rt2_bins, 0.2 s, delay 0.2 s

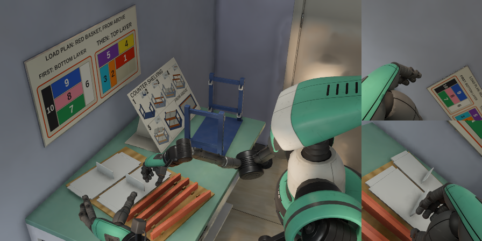R 545 -214 903, 11 -7 -99, 90 -42 13, 25, tips 15 27 124, 21 67 125, 4 67 125, -12 67 122, -28 69 109. L 572 186 1191, 17 -98 5, -98 -17 6, 96, tips 15 12 123, 21 -106 124, 4 -106 125, -13 -107 122, -28 -104 102. Base. Camera 314 899 1886, 9 -84 -54, -99 -10 -2

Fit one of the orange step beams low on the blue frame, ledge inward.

0 128 127 122 128 128 128 190 128 128 128 128 128 128 128 128 128 128 128 128 128 128 128 128 128 128 128 128 128 0 128 128 128 128 128 128 128 128 128 128 128 128 128 128 128 128 128 128
